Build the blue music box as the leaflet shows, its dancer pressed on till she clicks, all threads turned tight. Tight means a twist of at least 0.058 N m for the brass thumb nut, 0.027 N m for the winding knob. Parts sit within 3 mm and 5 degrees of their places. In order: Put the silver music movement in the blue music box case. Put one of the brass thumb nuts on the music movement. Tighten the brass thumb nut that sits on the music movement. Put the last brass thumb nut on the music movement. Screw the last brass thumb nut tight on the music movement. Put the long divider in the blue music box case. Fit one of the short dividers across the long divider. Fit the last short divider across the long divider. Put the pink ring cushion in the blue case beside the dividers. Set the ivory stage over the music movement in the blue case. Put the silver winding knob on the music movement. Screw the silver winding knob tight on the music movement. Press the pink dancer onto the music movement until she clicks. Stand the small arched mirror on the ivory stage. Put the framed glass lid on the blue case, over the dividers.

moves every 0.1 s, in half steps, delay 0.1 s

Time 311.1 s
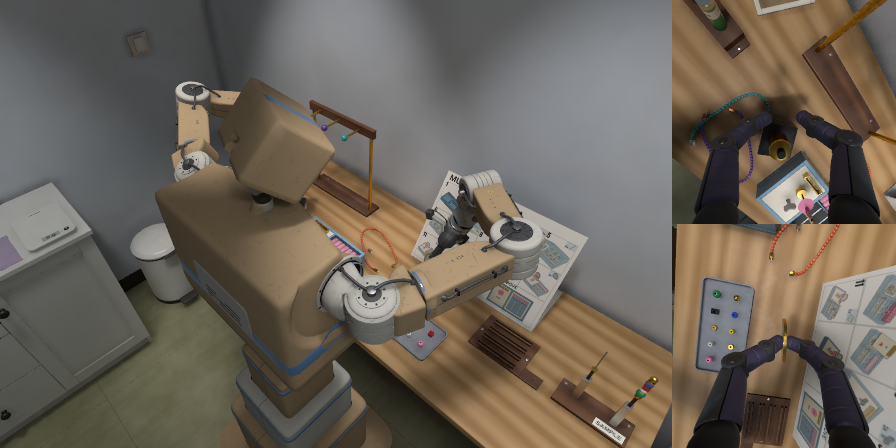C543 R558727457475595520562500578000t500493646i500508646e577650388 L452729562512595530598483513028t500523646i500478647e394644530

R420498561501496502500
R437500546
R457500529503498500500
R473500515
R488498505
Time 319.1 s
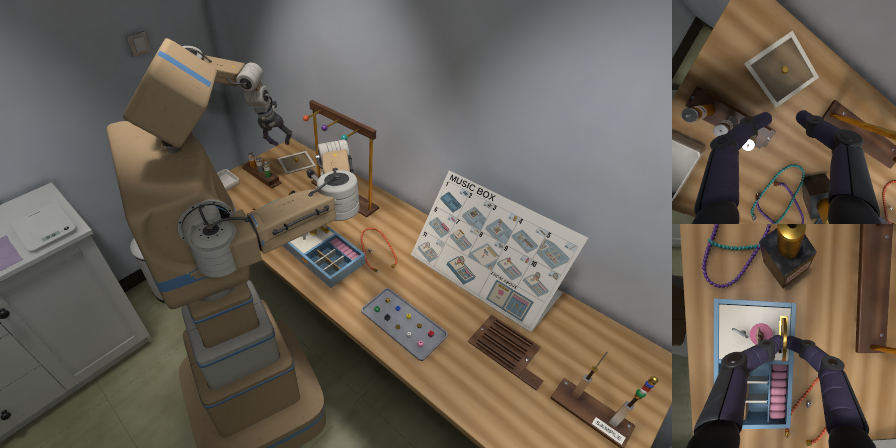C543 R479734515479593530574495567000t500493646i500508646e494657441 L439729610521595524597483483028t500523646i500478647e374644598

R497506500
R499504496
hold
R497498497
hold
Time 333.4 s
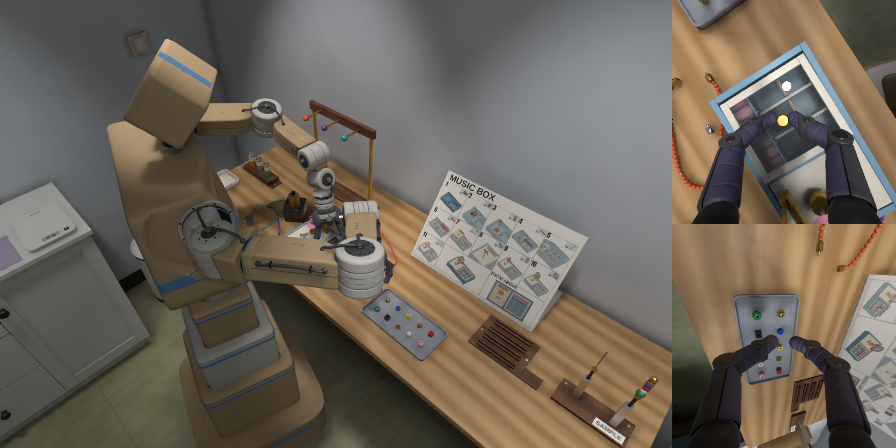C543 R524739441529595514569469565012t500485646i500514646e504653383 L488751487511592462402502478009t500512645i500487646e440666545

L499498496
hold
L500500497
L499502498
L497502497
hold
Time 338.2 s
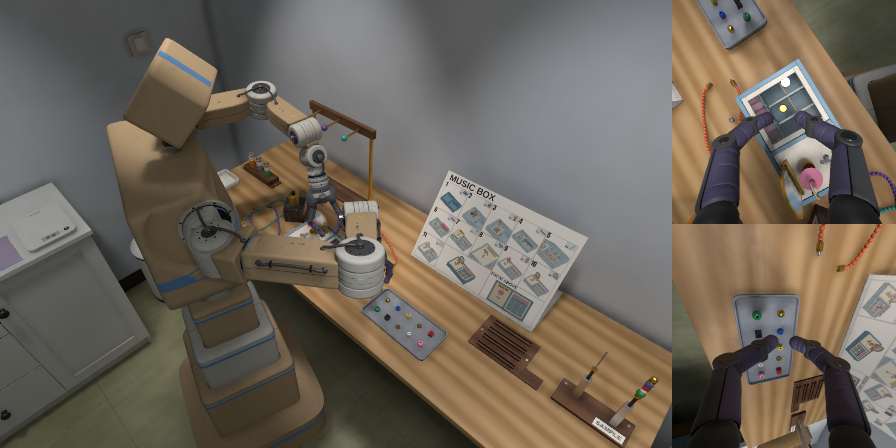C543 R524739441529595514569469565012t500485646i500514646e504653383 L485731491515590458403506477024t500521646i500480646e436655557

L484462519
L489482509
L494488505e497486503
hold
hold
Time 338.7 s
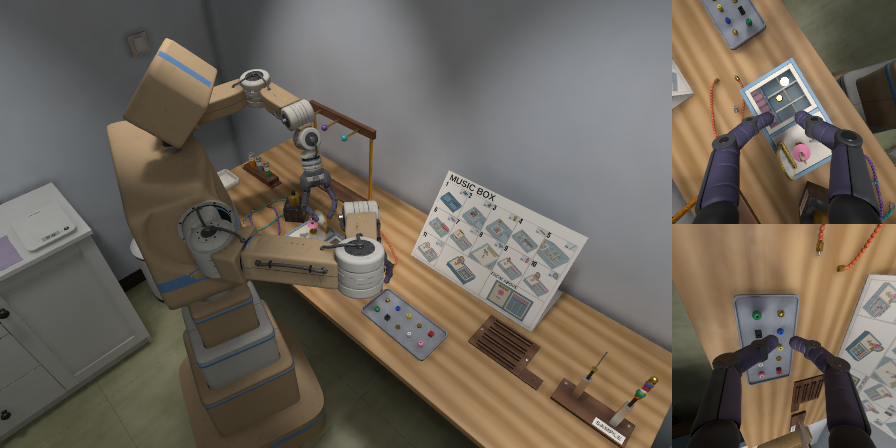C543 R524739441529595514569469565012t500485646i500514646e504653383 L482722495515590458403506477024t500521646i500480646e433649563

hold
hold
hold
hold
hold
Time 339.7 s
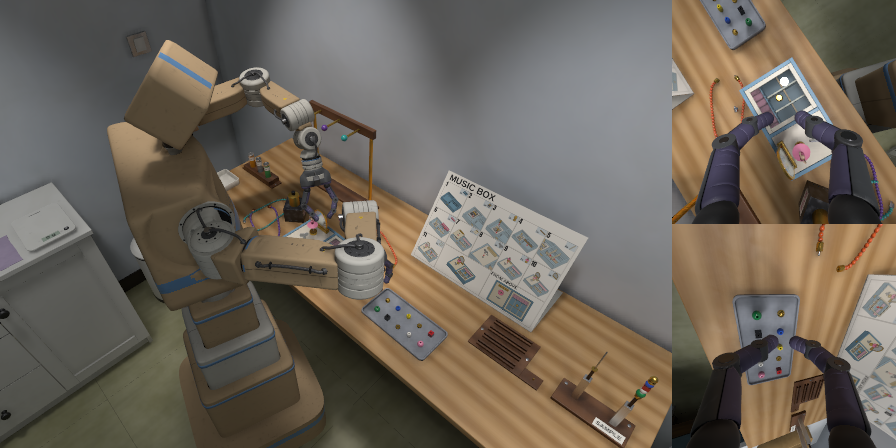C543 R524739441529595514569469565012t500485646i500514646e504653383 L482722495515590458403506477024t500521646i500480646e433649563

done
